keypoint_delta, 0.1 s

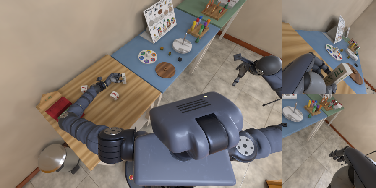R 527 578 438, 0 100 0, 51 0 86, 96, tips 15 -12 123, 21 106 124, 4 106 125, -13 107 122, -28 104 102. L -128 850 609, 96 26 10, 11 -3 -99, 11, tips 15 -28 124, 15 -65 125, 6 -44 70, -10 -40 62, -21 -39 56. Base. Camera 906, 1 87 49, 100 -2 0

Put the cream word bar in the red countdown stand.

R500500500 L500498500499500511501499489t501491498i501509498m500500498r500500498l500500498 B500500500
